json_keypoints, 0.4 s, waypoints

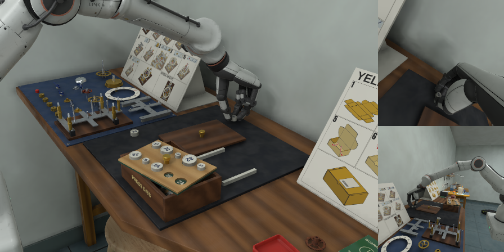R 843 138 40, 0 0 -100, 100 0 0, 12, tips 21 50 176, 34 83 178, 9 83 178, -14 58 85, -31 58 77. Base. Camera 178 -754 555, 44 78 -45, 87 -49 1
{"arm": {"points": [843.0, 137.5, 159.8, 827.4, 137.8, 39.8, 858.9, 138.0, 39.8], "thumb": [21.4, 50.4, 176.2], "index": [34.0, 83.3, 178.1], "middle": [8.9, 83.2, 177.5], "ring": [-14.2, 58.1, 84.6], "little": [-30.9, 57.8, 76.8]}, "base": [0.0, 0.0, 0.000]}

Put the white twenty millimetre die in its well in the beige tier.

{"arm": {"points": [782.9, 91.0, 199.8, 772.6, 91.7, 79.8, 792.6, 91.7, 79.8], "thumb": [22.2, 55.1, 174.9], "index": [33.0, 81.6, 177.6], "middle": [8.8, 81.3, 176.7], "ring": [-14.3, 58.3, 84.8], "little": [-30.2, 57.6, 77.2]}, "base": [0.4, 0.2, 0.000]}
